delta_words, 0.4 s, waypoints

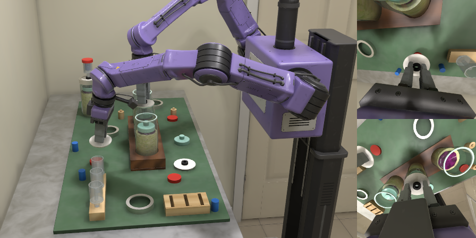R -112 544 1410, 0 100 0, 22 0 98, 34. L -239 619 1268, -15 98 15, -12 14 -98, 20. Base. Camera 735, 0 40 92, 100 -1 0

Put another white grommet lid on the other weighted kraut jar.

R right 50 up 10 away 10 L right 60 up 80 away 10 tipnear 5 ccw 2 tipright 2 close 5 B500500500
